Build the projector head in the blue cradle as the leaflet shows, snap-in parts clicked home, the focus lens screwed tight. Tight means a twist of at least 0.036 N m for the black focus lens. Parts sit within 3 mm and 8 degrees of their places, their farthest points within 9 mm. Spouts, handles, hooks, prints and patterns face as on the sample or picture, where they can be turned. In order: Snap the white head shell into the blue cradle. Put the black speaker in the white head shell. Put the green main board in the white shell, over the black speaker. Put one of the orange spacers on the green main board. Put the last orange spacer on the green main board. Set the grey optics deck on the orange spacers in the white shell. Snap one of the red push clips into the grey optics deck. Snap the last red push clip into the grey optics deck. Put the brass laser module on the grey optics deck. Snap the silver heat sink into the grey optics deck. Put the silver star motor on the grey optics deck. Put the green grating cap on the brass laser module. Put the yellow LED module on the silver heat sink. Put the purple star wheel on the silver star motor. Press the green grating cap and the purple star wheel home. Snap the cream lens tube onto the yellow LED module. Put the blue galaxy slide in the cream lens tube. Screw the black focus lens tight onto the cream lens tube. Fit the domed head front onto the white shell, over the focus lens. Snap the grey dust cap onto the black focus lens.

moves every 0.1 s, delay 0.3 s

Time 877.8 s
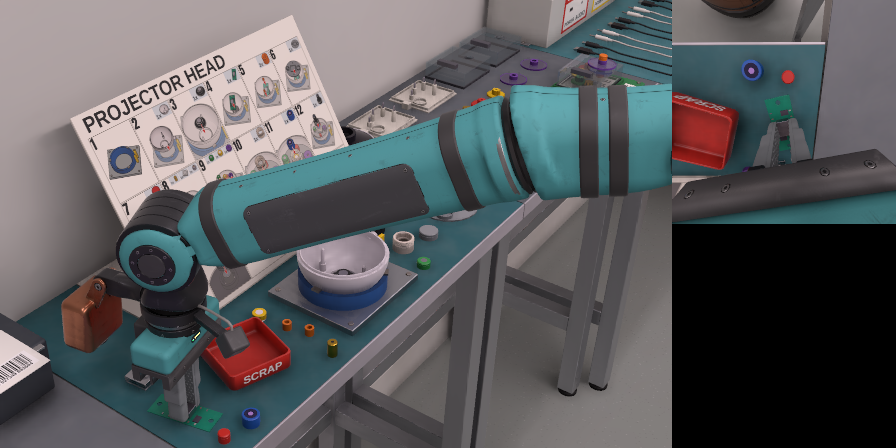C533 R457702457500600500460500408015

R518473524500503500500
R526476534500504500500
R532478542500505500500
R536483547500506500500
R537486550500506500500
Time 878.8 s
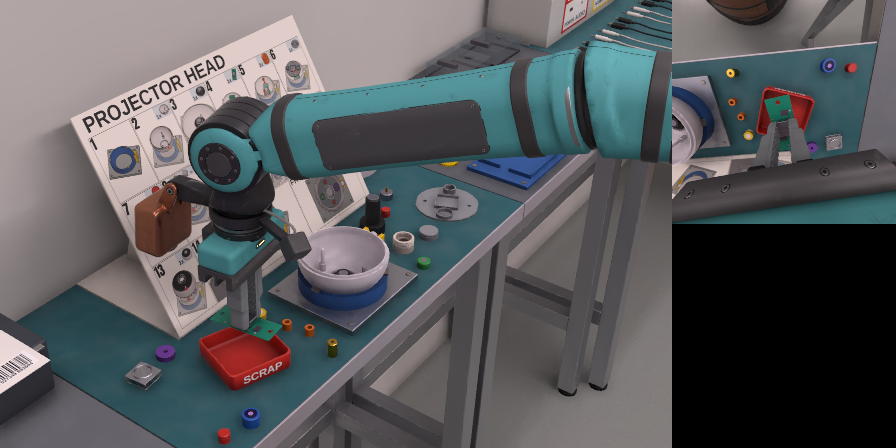C533 R476686481499600499451499413015

R538491551501506499500
R537494548500505500500
R533500543500504500500
R526505534
R516509521
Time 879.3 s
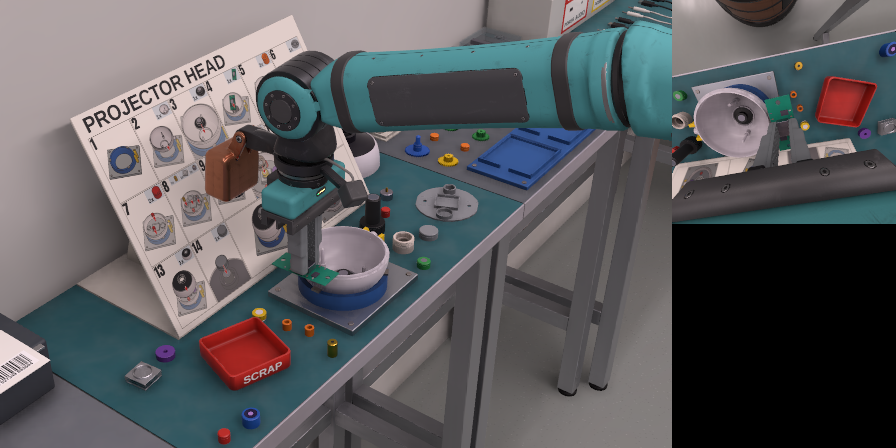C533 R493682503500600500443500418015

R508509510501501500500
R503506503
hold
hold
hold
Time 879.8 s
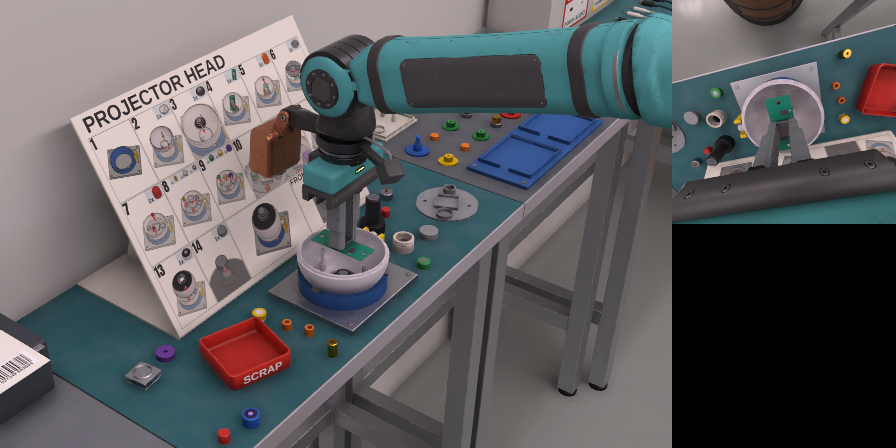C533 R503684517500600500440500420015

R500503499
R500507499
R500510499
R500510500
R500513500
R501516500
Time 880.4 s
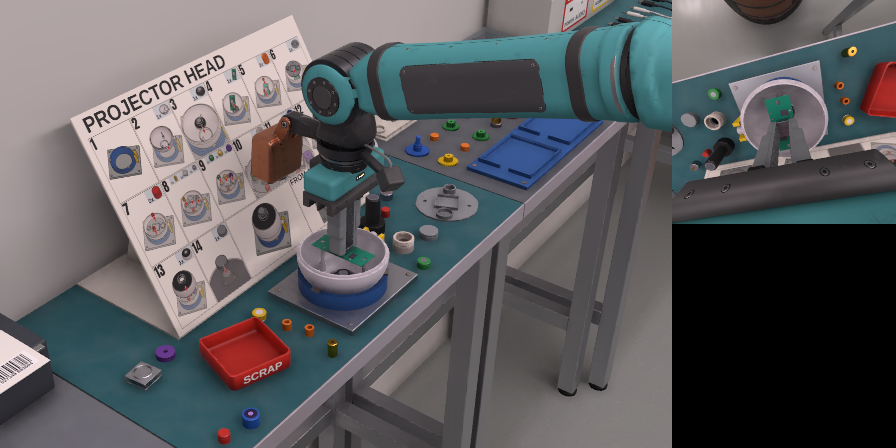C533 R503687517500600500440500420015

R501516499
R501513499
hold
R501502500
hold
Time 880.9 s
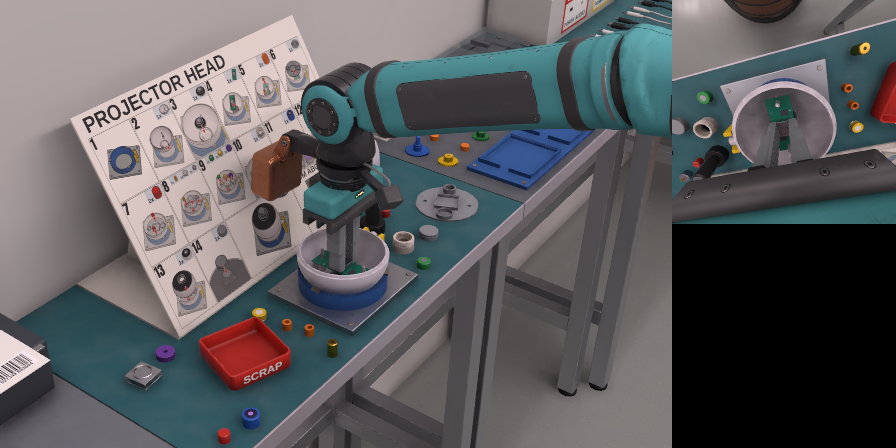C533 R503693517500600500440500420015

hold
R501499499500500500510
R501499499500500500506
hold
hold
R500496500
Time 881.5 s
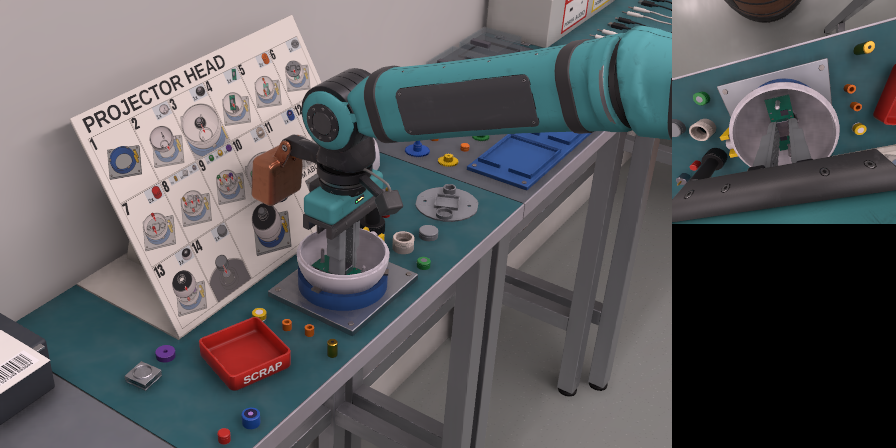C533 R503694517500600500440500420023

R500490500
R499480496
R497469491501500501500
R493464481502500502500
R488465469502500503500
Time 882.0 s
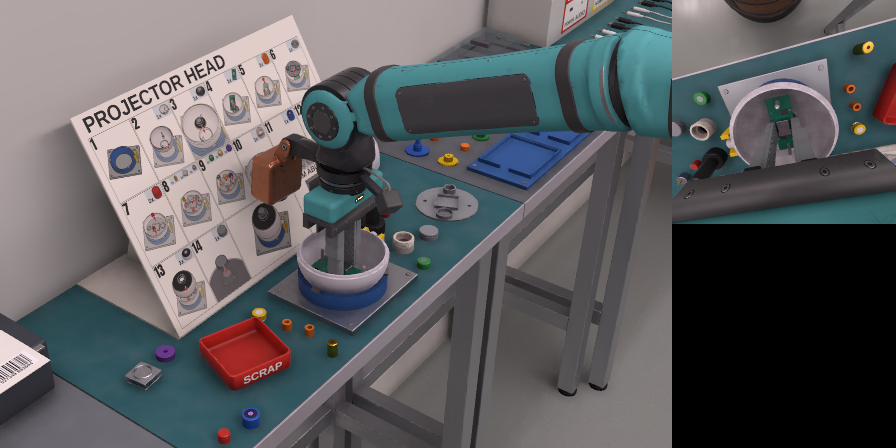C533 R503694517500600500440500420021

R485473460502500503500
R483483457502500503500
R485499460502500503500
R486515466502500503500
R490529474502500503500
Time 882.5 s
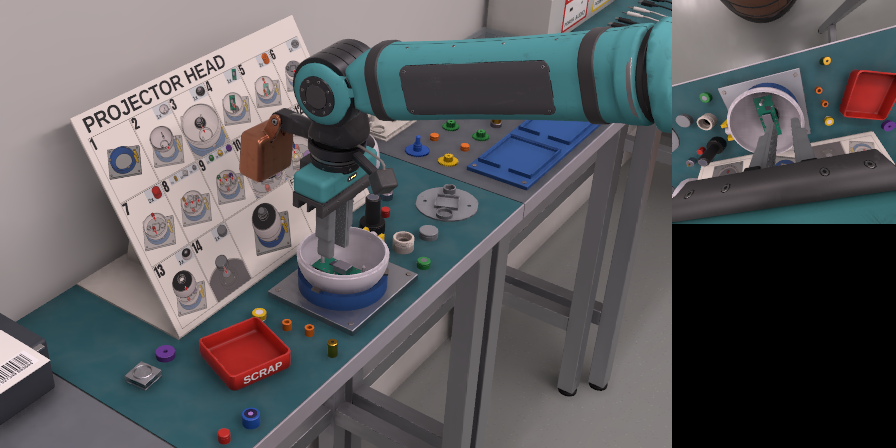C533 R499680508497600502440500420021

R494539483501500503500
R497539490501500503500
R499531496
R500519498
hold
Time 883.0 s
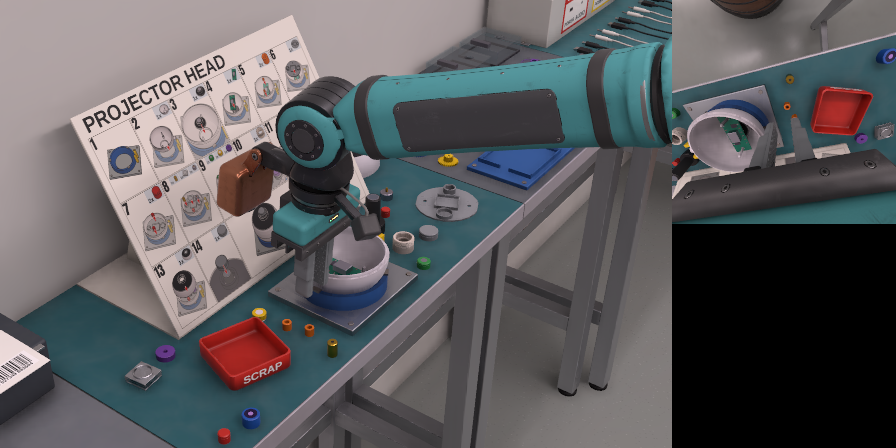C533 R493687494493600506440501420021

hold
R501499500
hold
hold
R501504500
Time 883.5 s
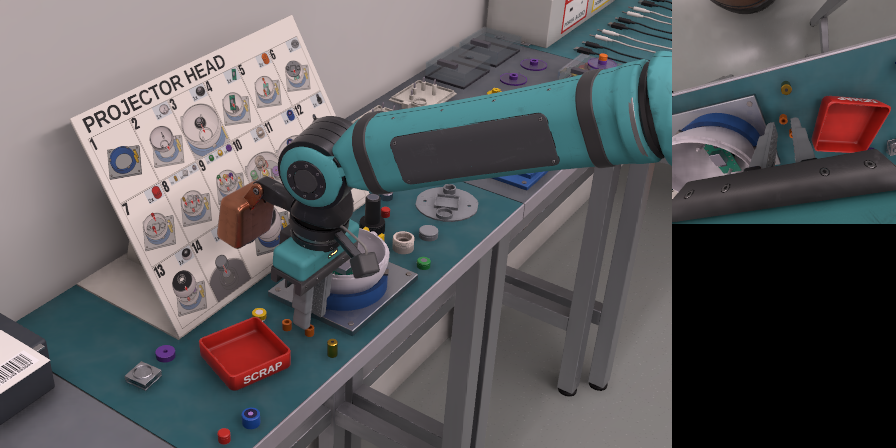C533 R492696493491599506440500420021

R501509500
R501513500
R501512500
R501508500
hold
hold
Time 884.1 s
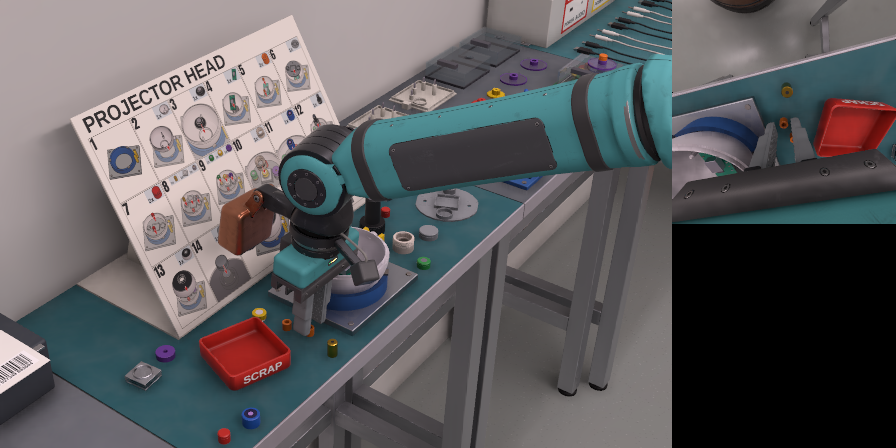C533 R492700493491599506440500420021

hold
R500499500500500500479
hold
hold
hold
R501495499
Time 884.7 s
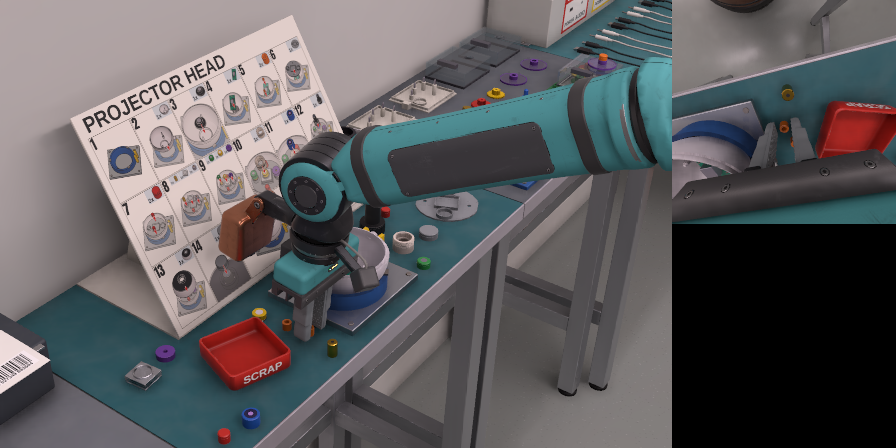C533 R492701493491599506440500420011

R501489500
R502478501
R502464503
R502454506
R502450511
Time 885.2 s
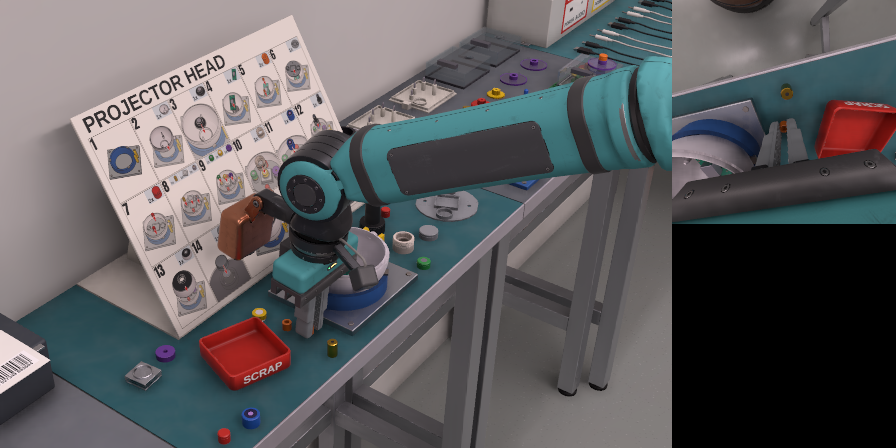C533 R492700493491599506440500420010

R503456518
R504465525
R505477533
R506489543
R506501548
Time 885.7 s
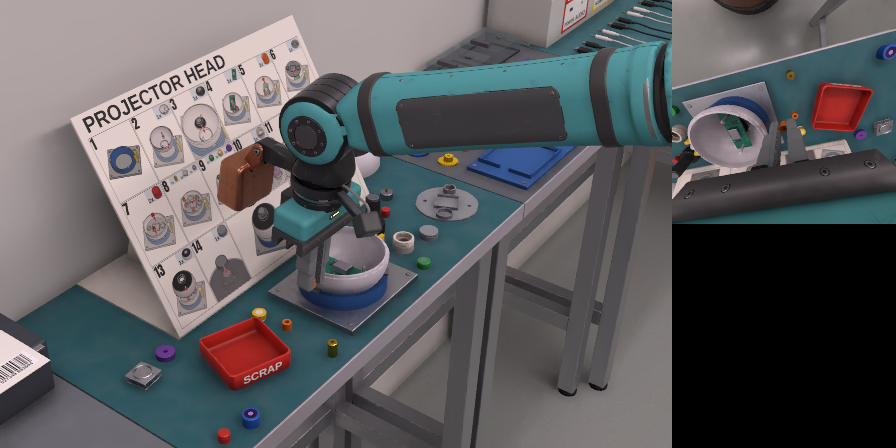C533 R493683497491599506440500420010

R507512550
R506517541
R505517527
R503513513
R501507504
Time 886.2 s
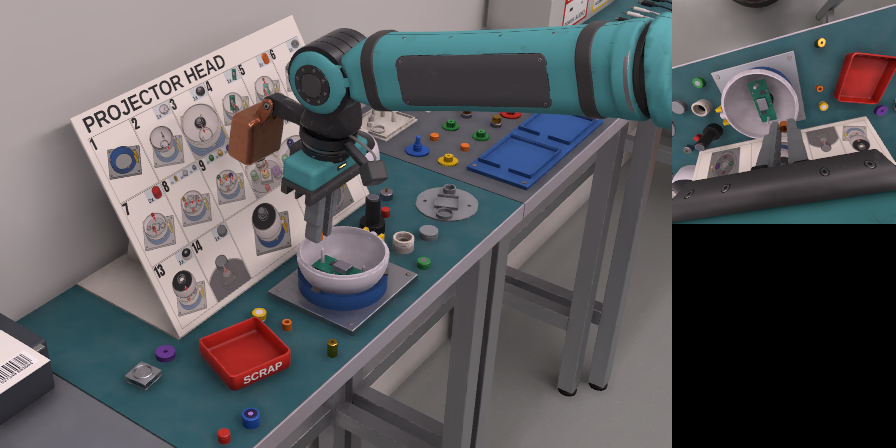C533 R495679515491599506440499420010

hold
hold
hold
R501503499
R501507499
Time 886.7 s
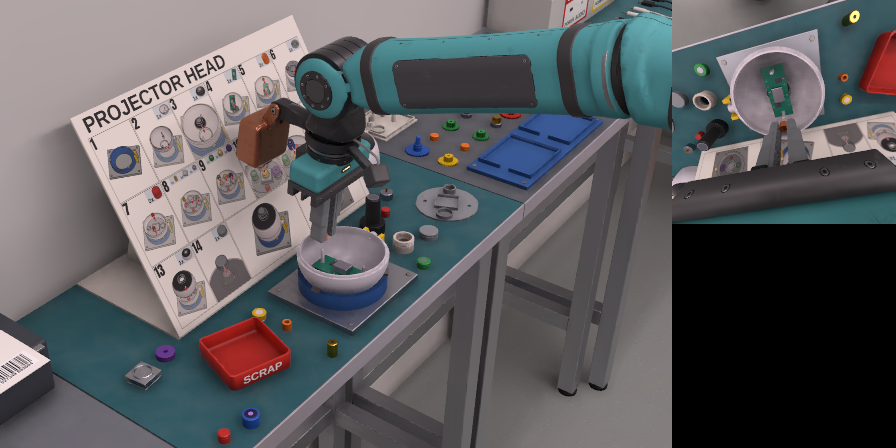C533 R496684522492599506440500420010

R501509500
R500510500
R500513500
R501515499
R501515499
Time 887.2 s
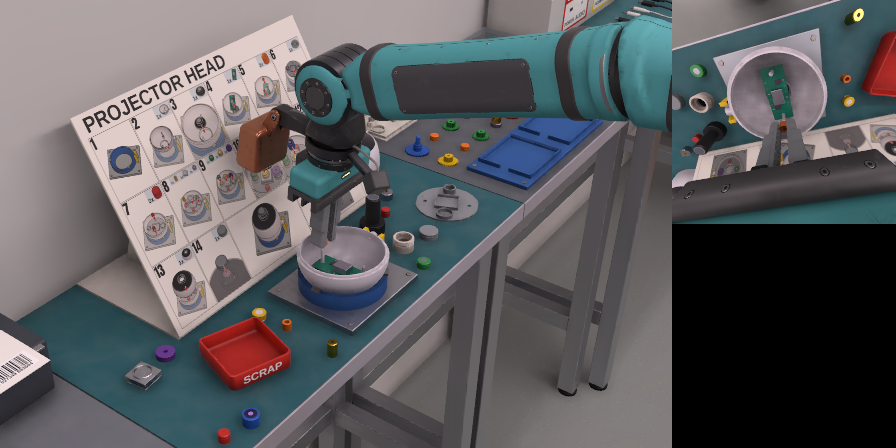C533 R496687522492599506440500420010

R501512500
hold
hold
hold
R501499499
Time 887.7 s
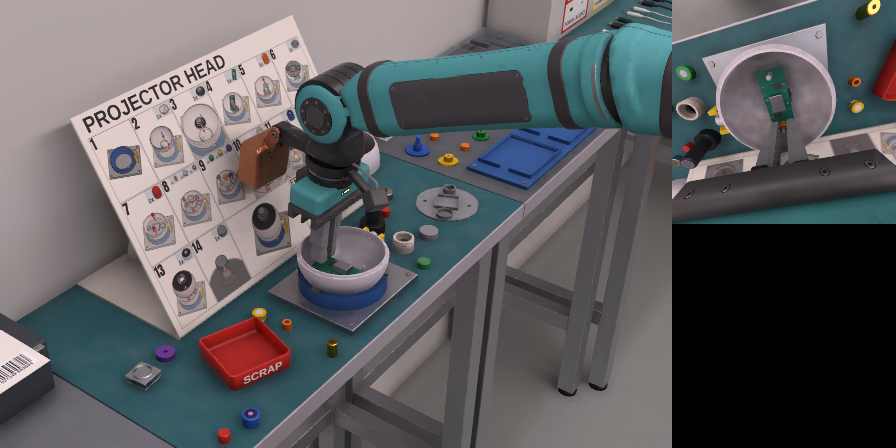C533 R496693522492599506440500420010

hold
R500499499500500500510
R500499500500500500505
hold
R501499500
R501497499
R501492499
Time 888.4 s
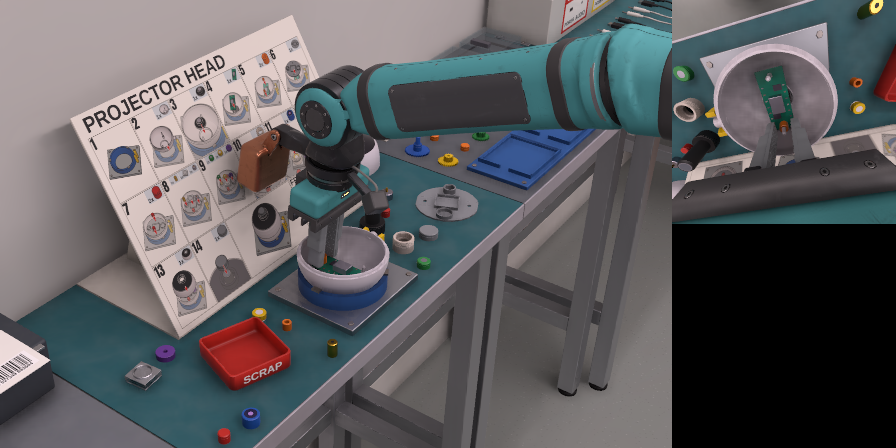C533 R496694522492599506440500420020

R500486498500498500500
R499478495500495500500
R497474489499490499507
R494474481499484498500
R491479474499480497500
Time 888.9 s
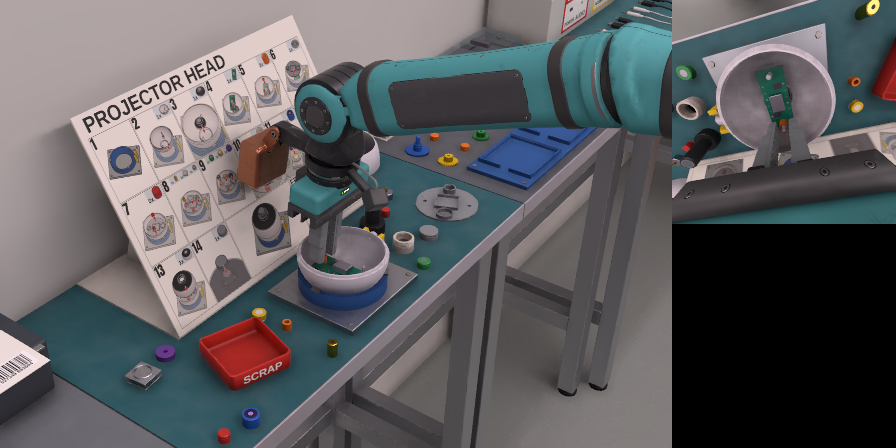C533 R496692522492599506440500420015

R488486469499478497500
R487492466499477497500
R486498465499476497500
R487504465499476497500
R488512468499477497500
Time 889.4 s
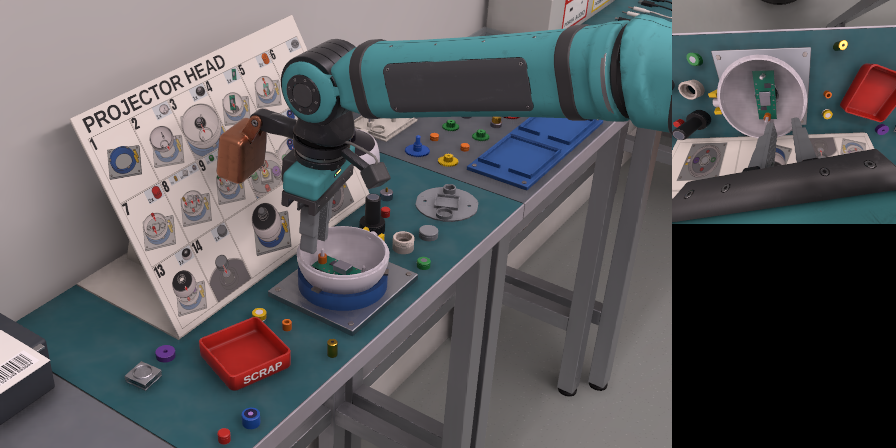C533 R493683514494600503460501408022

R490519472499477497500
R493525479499479498500
R496527486499481498500
R498525492500487499500
R499520496500492499500
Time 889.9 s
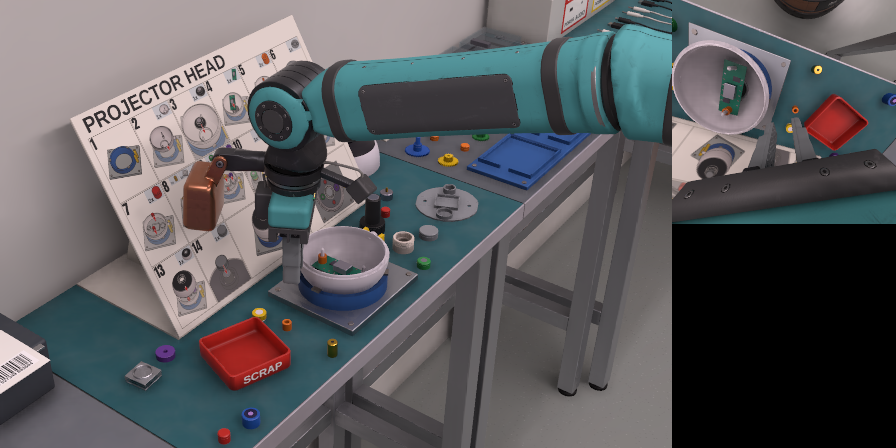C533 R486687499498600501499501400022

R500512498
hold
R501500500
hold
hold
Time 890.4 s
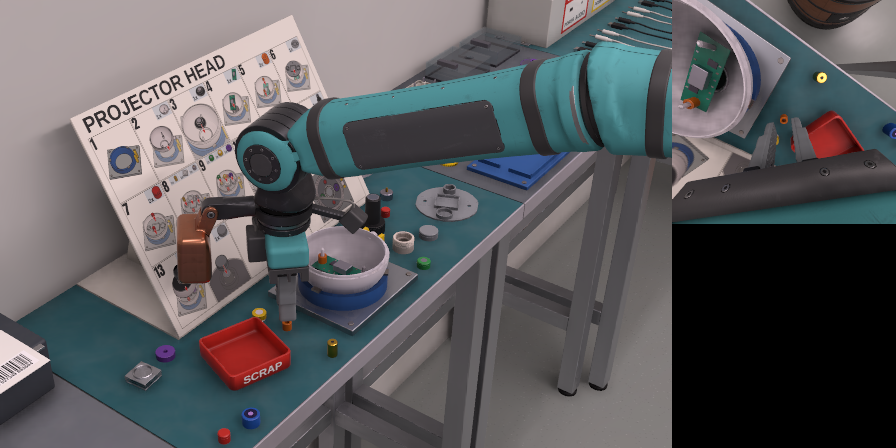C533 R485696496500600500515500401022

hold
R501504500
R501509500
R501512500
R501511500
R501507500
R501504500
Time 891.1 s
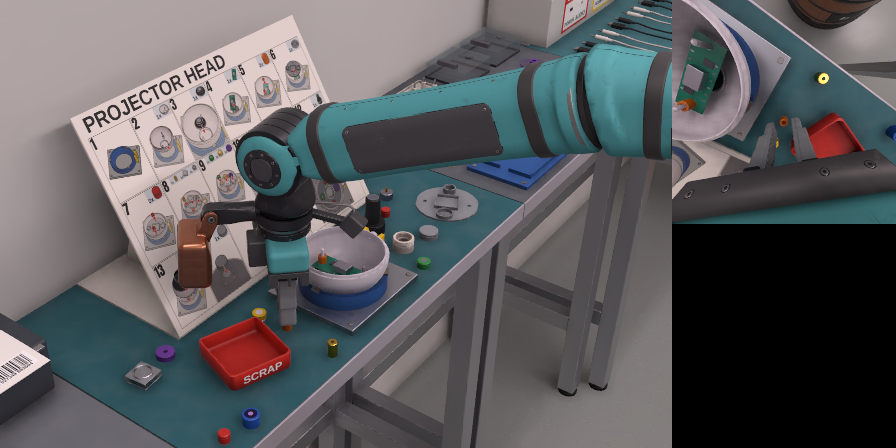C533 R485698496500600500515500401022

hold
hold
R501499500500500500478
hold
hold
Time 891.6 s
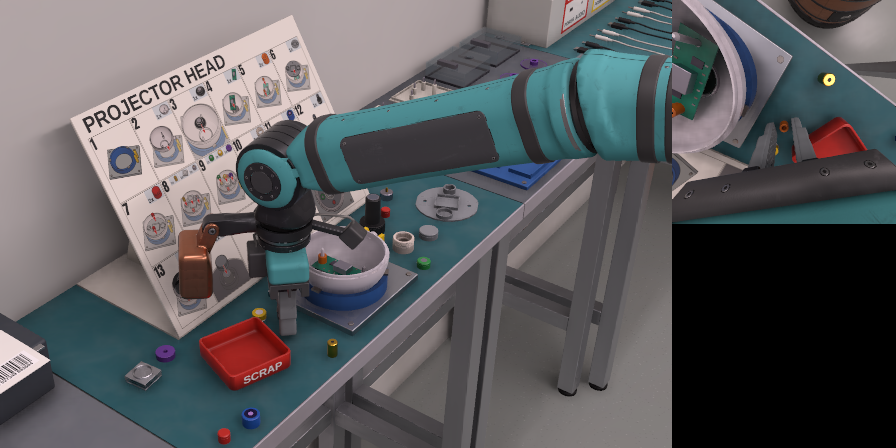C533 R485701496500600500515500401022

hold
R501495500
R501489500
R502480500500503500500
R504472501500508500500
R508466504500514500500
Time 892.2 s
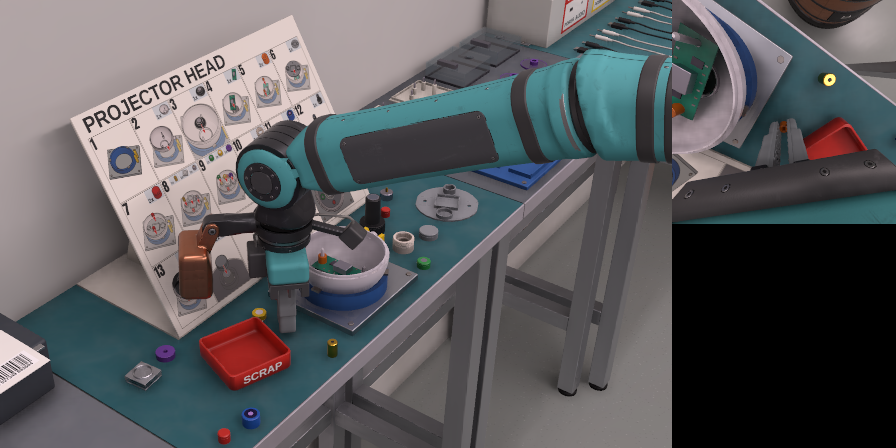C533 R485701496500600500515500401011

R512463507500519501500
R517465511500522500500
R522468514500523500500
R527473517500524500500
R531479519500524500500
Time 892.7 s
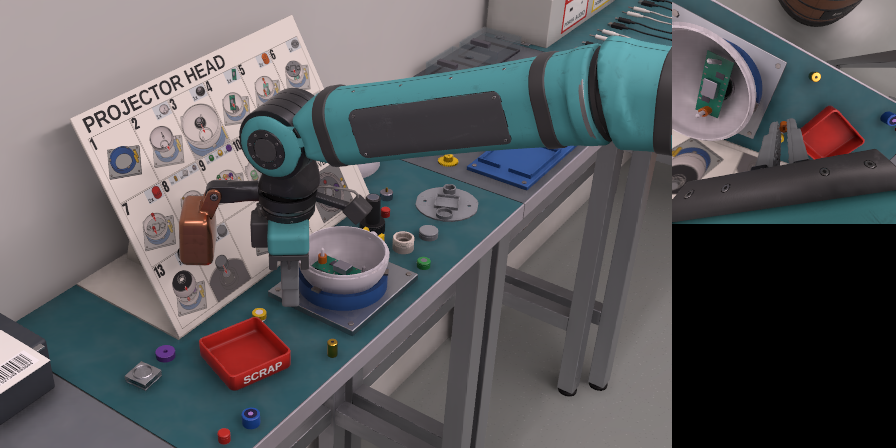C533 R487690497500600500501500400011

R533485521500524500500
R534490522500524500500
R532498521501522500500
R528506518501519499500
R521513513501514499500
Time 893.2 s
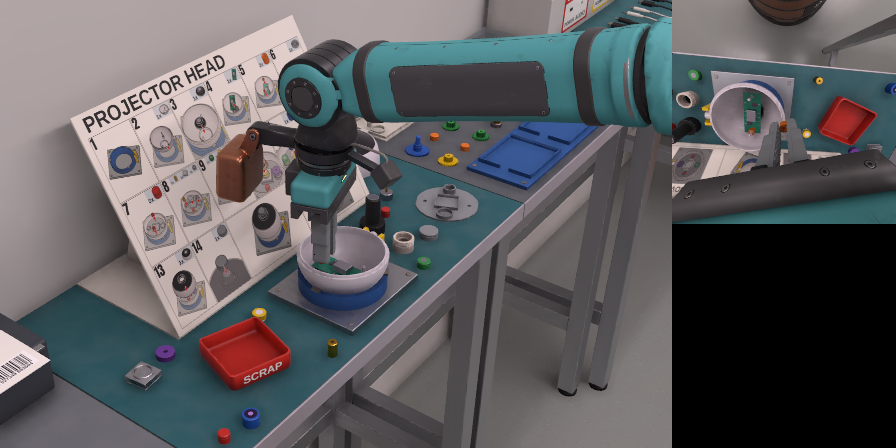C533 R500679505499600499462499408011

R513516508500509499500
R507514503
R502508501
hold
hold
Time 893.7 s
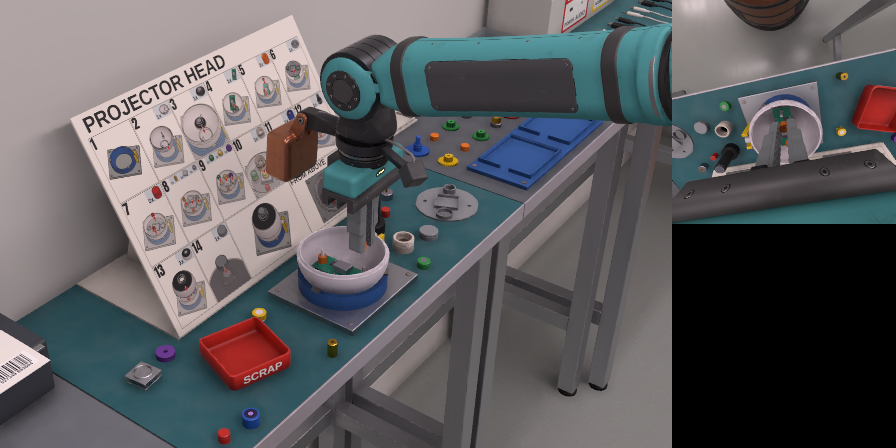C533 R509682512500600500441500419011

hold
R501503499
R501507499
R501510499
R501510500
R501512500
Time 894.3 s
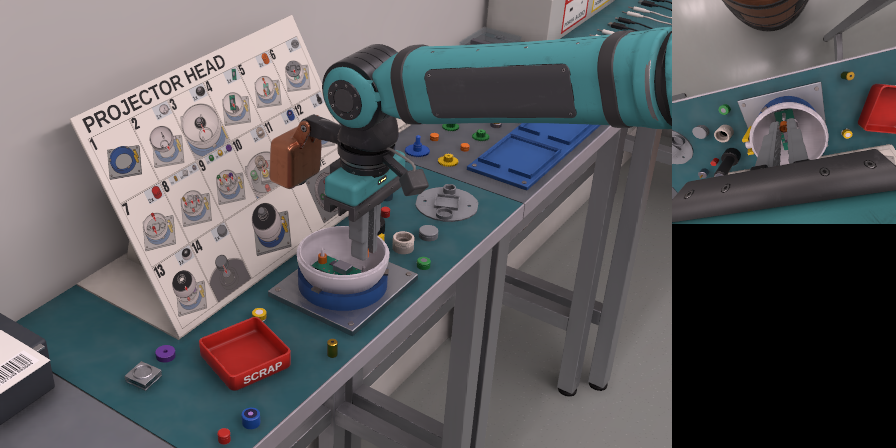C533 R510685512500600500441500420011

R501515500
R501515499
R501512499
R501507499
hold
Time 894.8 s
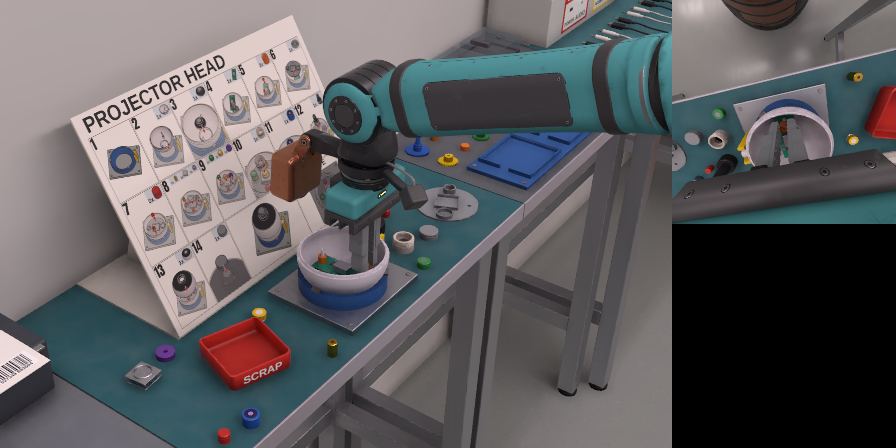C533 R510690512500600500441500420011

hold
hold
R501499500500500500510
R501499500500500500504
hold
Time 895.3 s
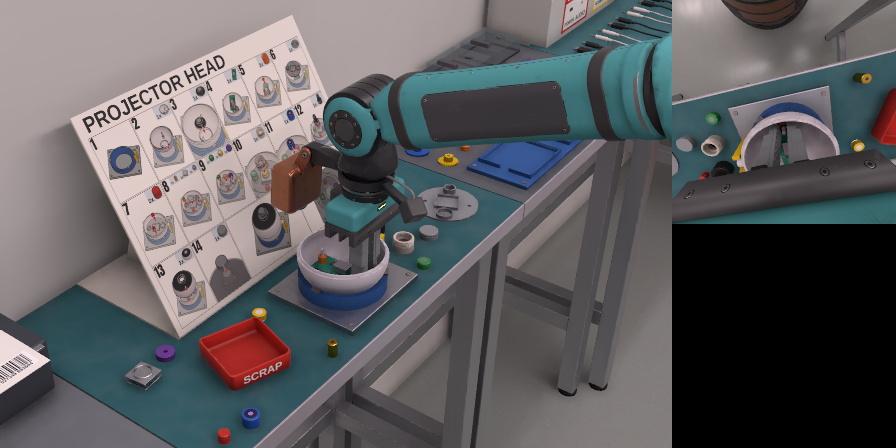C533 R510694512500600500441500420011

hold
hold
hold
hold
hold
R500497499
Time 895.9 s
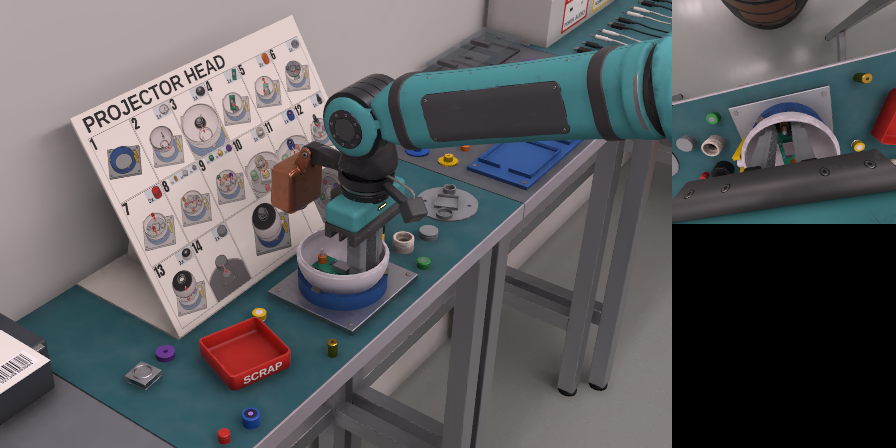C533 R510694512500600500441500420015

R501492499
R501485500500501501500
R503475504500503501500
R505468509500507500532
R510468517500511500500
R514474524500515500500
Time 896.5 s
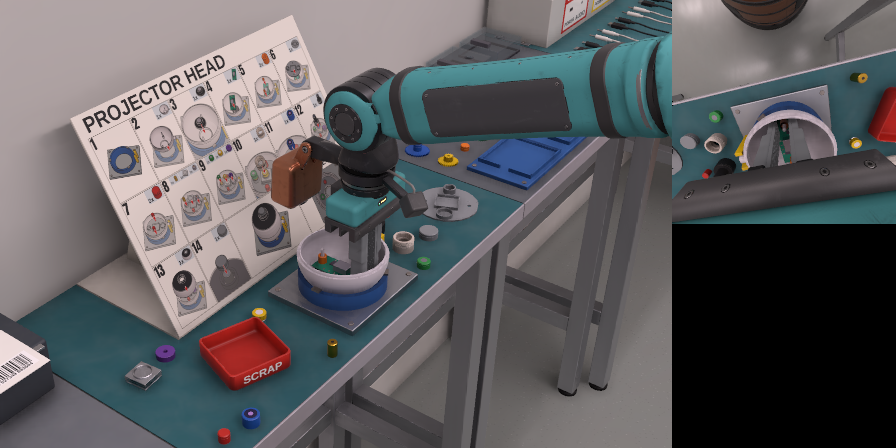C533 R510691512500600500440500420015

R519484532500519500500
R522491538500522500500
R524499542500523500500
R524503543501524500500
R524507542501524499500
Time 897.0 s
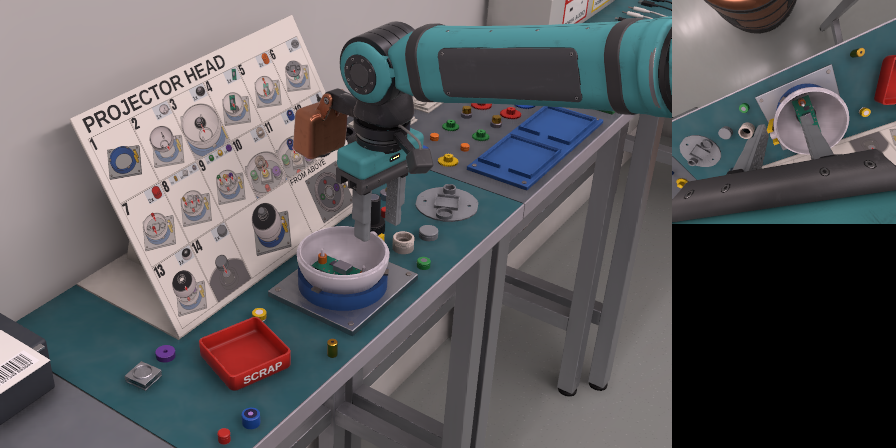C533 R515680521500600500425499434047

R524509542501524499500
R524510541500523499500
R524510542500523500500
R523510542500523500500
R523510542501524500500
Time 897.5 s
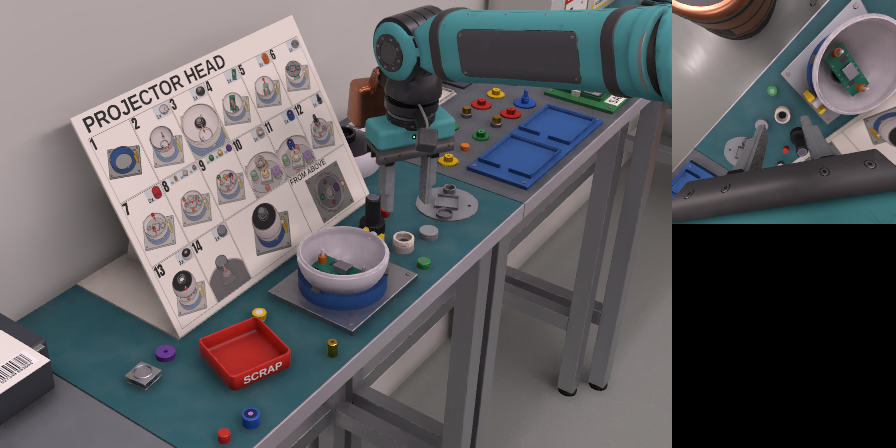C533 R526683540500600500406500465047

R523511541501524499500
R523513540501523499500
R522515539501520500500
R520518536501517500500
R515518526500511500500
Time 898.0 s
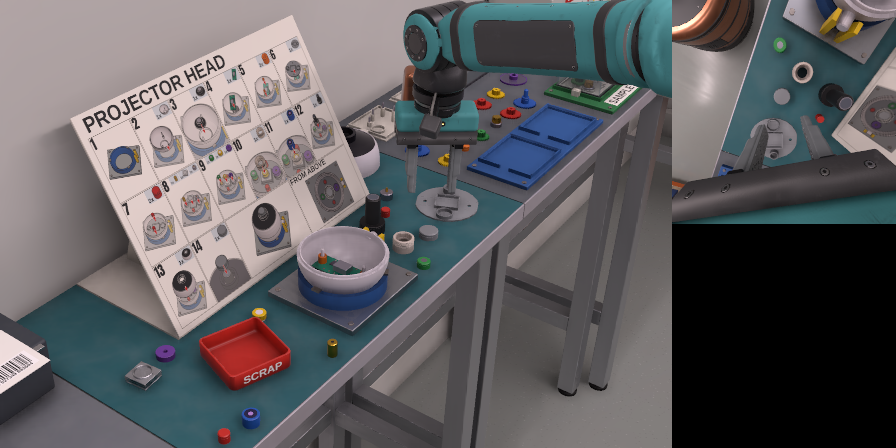C533 R536688558500600500400500500047

R510517515
R504510506
hold
R500500500501500500500
hold
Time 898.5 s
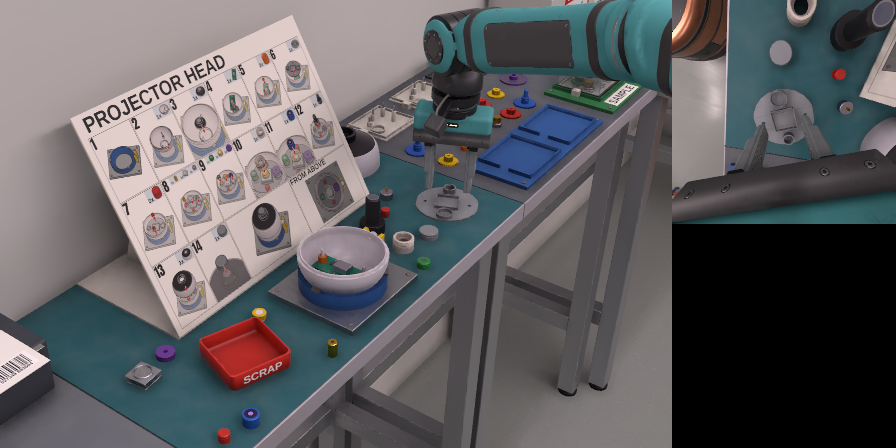C533 R543695571499600499402500520047

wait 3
R500498498
hold
hold
R500499498
hold
hold
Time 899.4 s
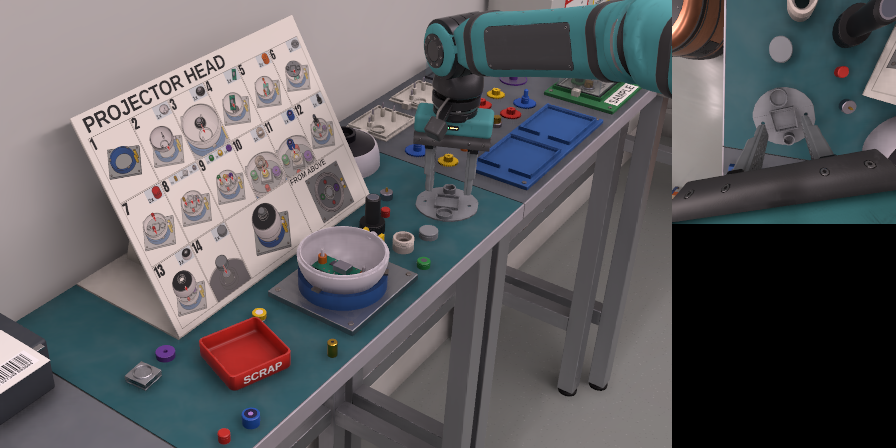C533 R543696571500600500402500520047

hold
R500504499
R500509499
R500513500
R500513500
R500508499
R500504499
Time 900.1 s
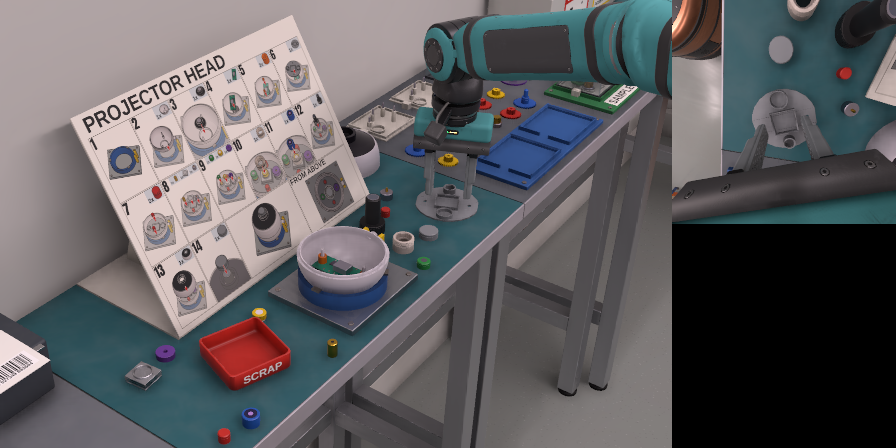C533 R543698571500600500402500520047

hold
R500499499500500500460
R500499499500500500460
R500498498500500500462
hold
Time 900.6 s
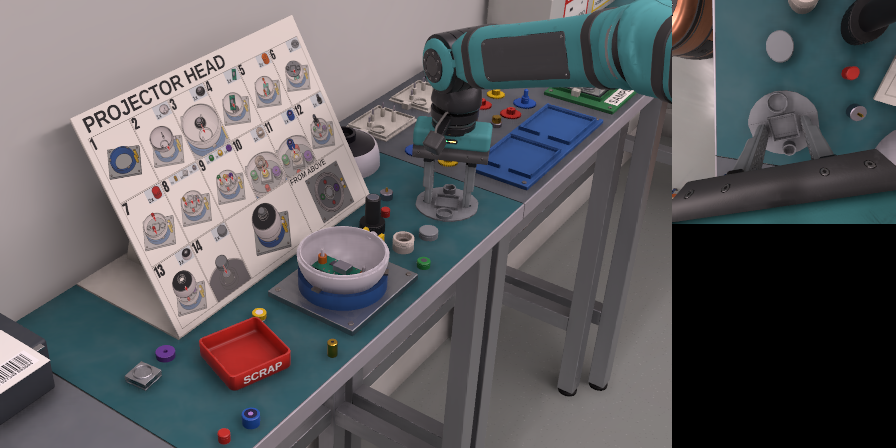C533 R543702571500600500402500520047

hold
R500493499
R500487499500499500500
R498475496500493500500
R495467492500486500500
R491464487501476500500
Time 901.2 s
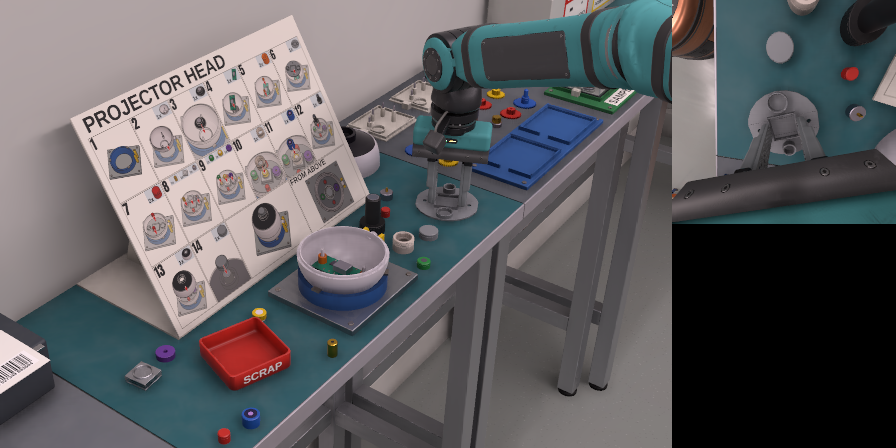C533 R543701571500600500402500520035

R488468482500468500500
R484473477500461500500
R481476473500457500500
R479481470500455500500
R478485468500455500500
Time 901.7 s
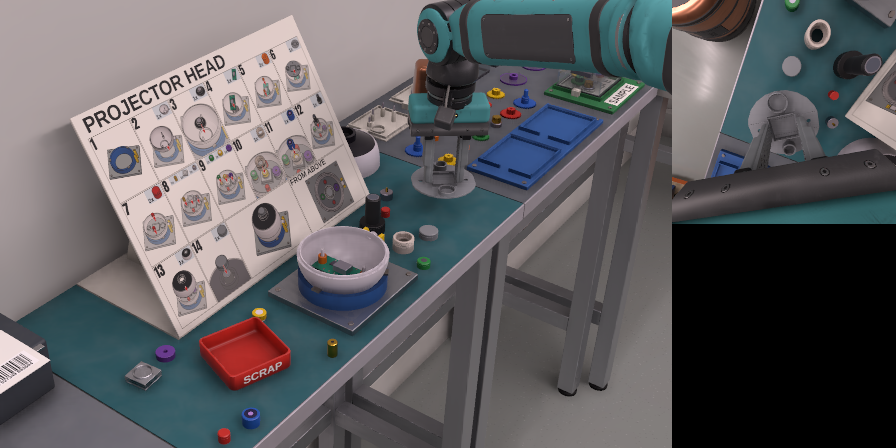C533 R540688567500600500401500489035

R478488467500455500500
R477490466500455500500
R477492466500454501500
R477493467499454501500
R477493467499455500500
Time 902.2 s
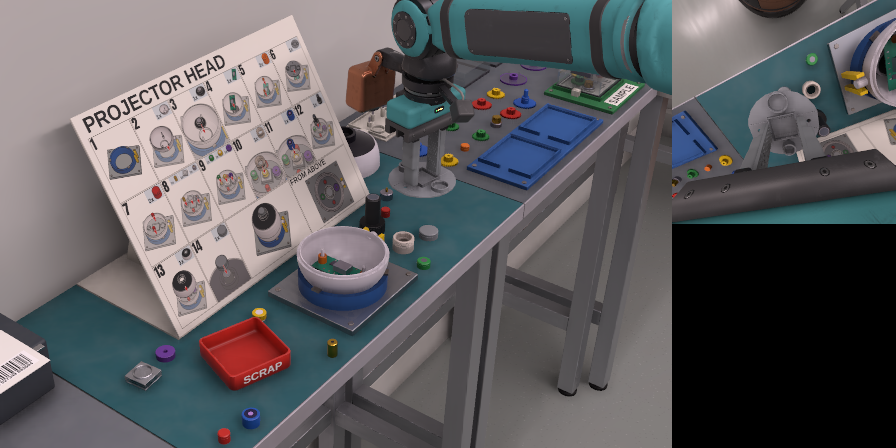C533 R529681552501600501435501424035

R477494467499455500500
R477494466500455500500
R477494466500455500500
R477494466500455500500
R477496467499455500500
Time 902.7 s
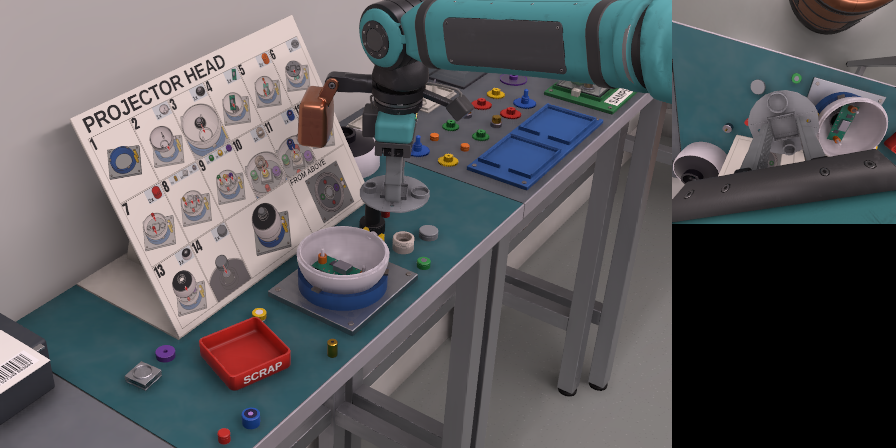C533 R520679540500600500492500400035

R477499467499455500500
R478502468499458500500
R479508470500465500500
R482513474500473501500
R488516482499484501500
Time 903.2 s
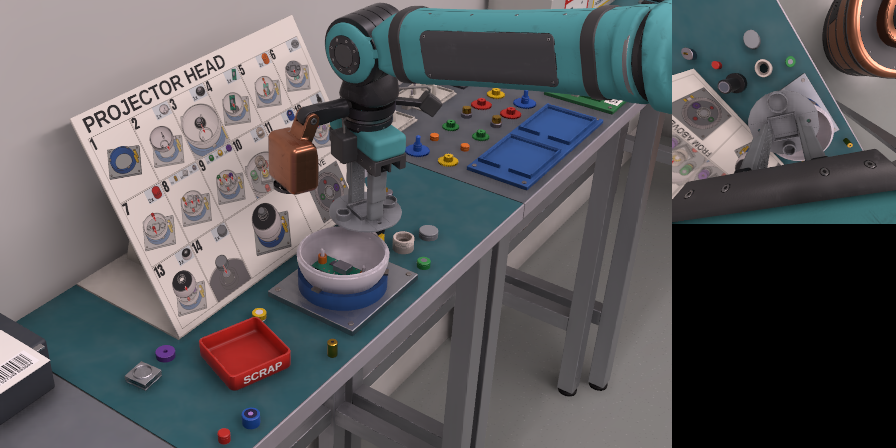C533 R509677525500600500557500418035

R494515490499492500500
R498509496
R500504498500499500500
hold
hold
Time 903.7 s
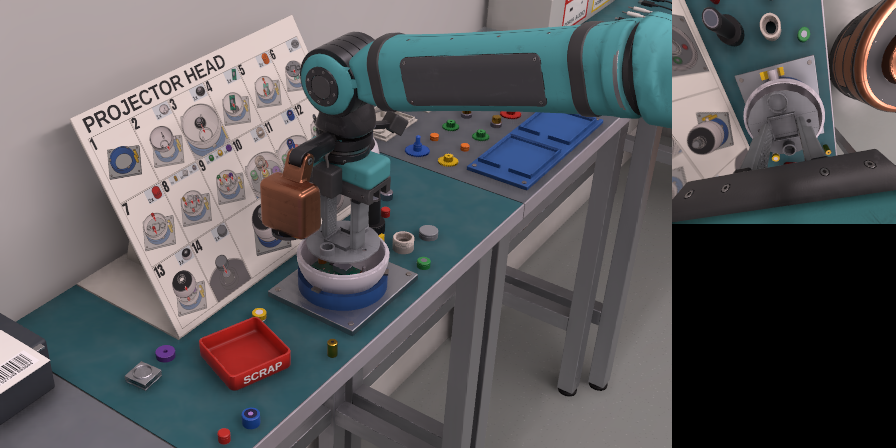C533 R503683517500600500580500440035

hold
hold
hold
R501499500
R501499501
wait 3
R501504499
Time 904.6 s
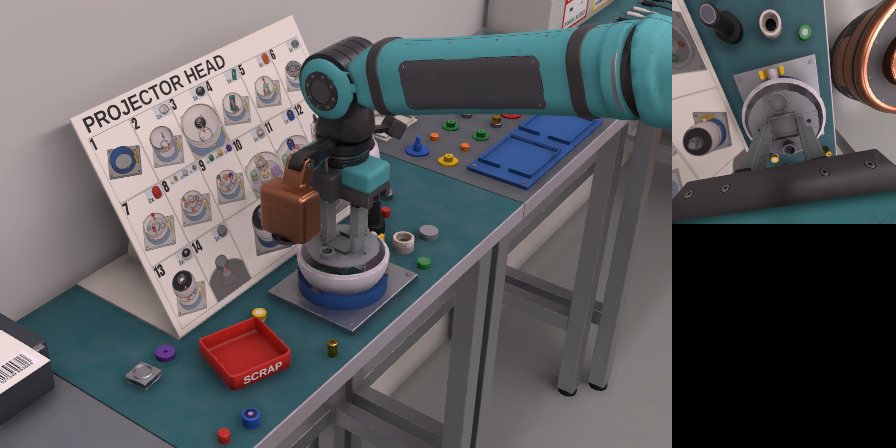C533 R503684517500600500580500440035

R501509499
R501513499
R501512499
R501511499
R501510499
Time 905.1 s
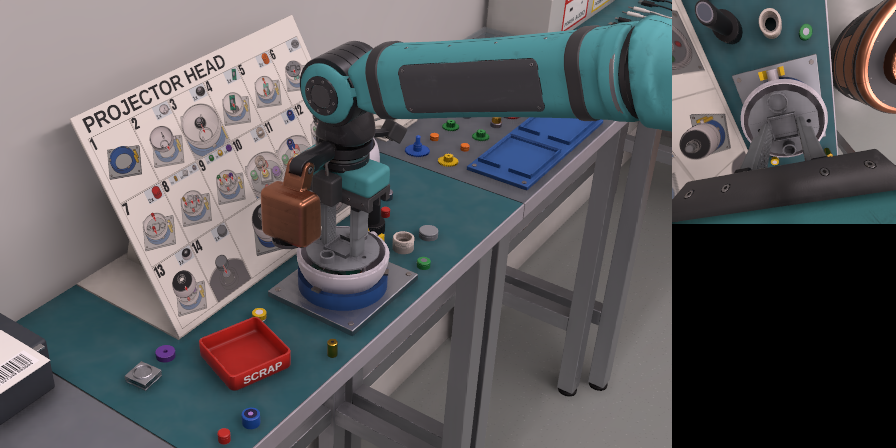C533 R503686517500600500580500440035

R501507500
R501503500
R501500500
hold
hold
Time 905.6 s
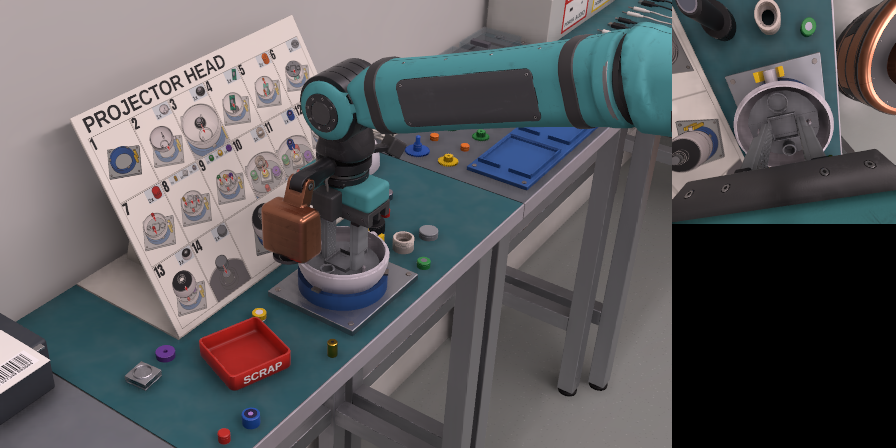C533 R503691517500600500580500440035

R501499499500500500510
R501499499500500500505
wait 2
R500496500
R500491500
R501484502
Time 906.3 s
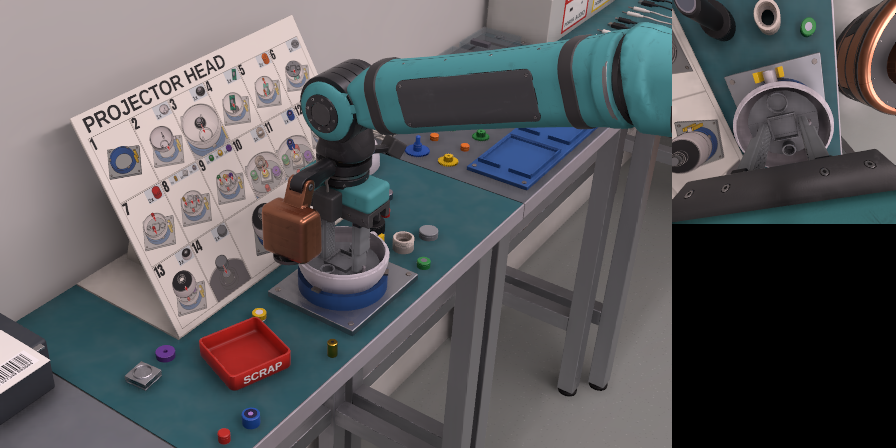C533 R503691517500600500580500440040

R503478506
R506476514500500500484
R510477525
R514483536
R517488546
